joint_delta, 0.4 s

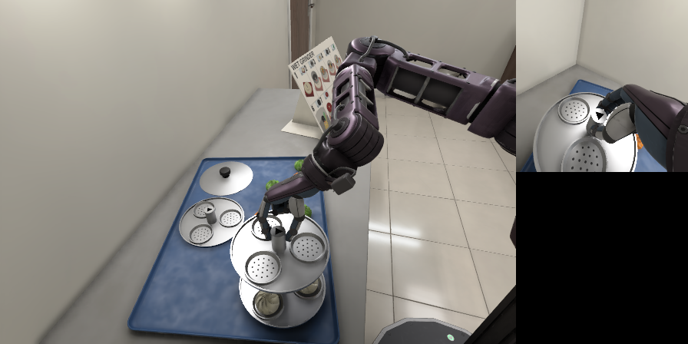R joints 107 43 -103 125 54 -70 113, 502 -56 175, 14 35 -93, 96 -26 5, 20, tips 13 23 104, 20 56 105, 5 55 105, -8 35 47, -18 35 43. Torso joints 611. Base. Camera 486 258 555, 10 -79 -61, -99 -6 -9

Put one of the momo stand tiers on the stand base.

R434493458501397520549485t502511497i499493498m500495498r500499501l500500500 T499 B500500500
